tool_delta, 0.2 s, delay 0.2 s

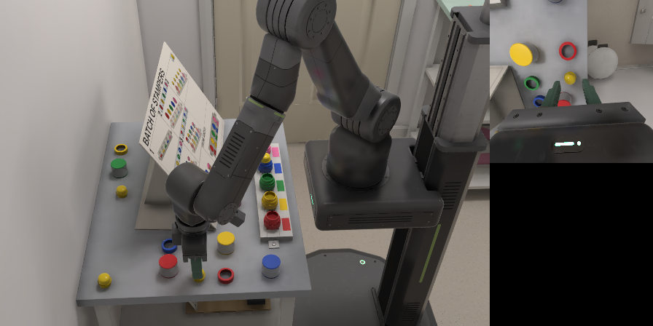R -97 959 774, 0 100 0, 5 0 -100, 43. Base. Camera 1013, 0 66 75, 100 0 0

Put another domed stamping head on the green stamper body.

R501499504500500500500 B500500500
